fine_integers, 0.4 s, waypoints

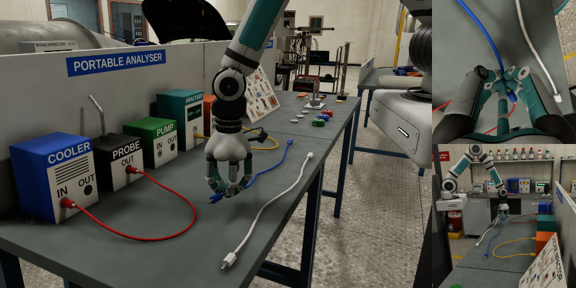R 498 49 55, 1 0 -100, 24 97 1, 11, tips 0 -15 145, 13 -5 145, 6 11 144, -10 8 144, -6 -3 140. Base. Camera 404 775 419, 16 -93 -32, -99 -17 0
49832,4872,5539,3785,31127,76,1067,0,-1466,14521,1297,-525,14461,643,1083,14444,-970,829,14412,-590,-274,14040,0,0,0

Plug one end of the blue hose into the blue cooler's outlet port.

54298,6726,8382,8056,30260,166,0,0,-266,13821,-399,176,13366,-258,-304,13443,230,-271,13412,93,27,13622,-12,5,1
